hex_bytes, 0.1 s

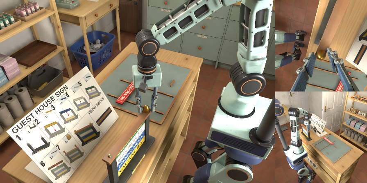R 25 644 637, 0 100 0, -100 0 -9, 38. Base. Camera 860, -1 66 75, 100 1 0

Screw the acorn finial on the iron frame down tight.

7FF7FE7F88077FA570B8F800800800
